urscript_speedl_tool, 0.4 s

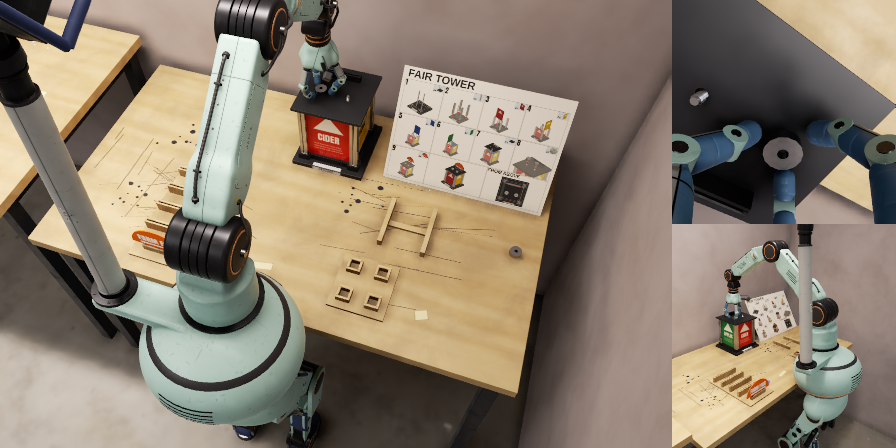R -59 1027 1123, 0 100 1, -96 0 27, 41, tips 0 -28 147, 24 14 146, -25 15 147. Base. Camera 1252, -2 82 57, 100 2 0

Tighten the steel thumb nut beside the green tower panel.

speedl(in_tool([0.001, -0.001, 0.001, 0.00, 0.00, -2.25]), a=5)
rq_move(198)
set_thumb([0.000, 0.011, 0.001])
set_index([-0.006, -0.004, 0.003])
set_middle([0.012, -0.008, 0.000])
set_base([0.000, 0.000, 0.000])
